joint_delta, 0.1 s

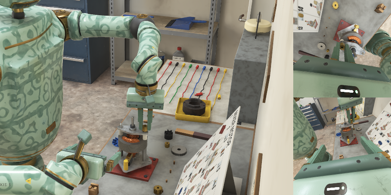R joints 61 72 -63 102 -49 75 -110, 433 -223 211, -4 95 -30, 100 4 0, 110. L joints 102 13 -95 88 126 -103 30, 490 11 171, 0 -1 -100, -98 -22 0, 15. Torso joints 301. Base. Camera 818 -995 823, -27 84 -46, 95 32 2

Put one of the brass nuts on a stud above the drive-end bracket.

R500500500501500500500500 L461505550504484449247485 B500500500
